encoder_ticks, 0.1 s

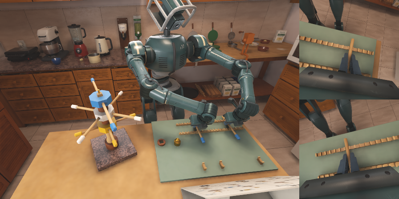R joints 79 3 -96 56 -69 91 -116, 443 20 29, -48 10 -87, 21 98 -1, 9. L joints 80 24 -97 60 -81 103 -156, 482 202 28, -48 10 -87, 21 98 0, 9. Torso joints 440. Base. Camera 985 -408 655, -79 23 -56, 30 95 -3
2948,2082,950,2685,1264,3084,723,9,2958,2326,947,2734,1132,3215,278,9,440,0,0,2048

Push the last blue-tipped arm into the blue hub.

2983,2104,970,2729,1280,3106,755,0,2974,2334,953,2751,1139,3231,289,0,441,0,0,2048
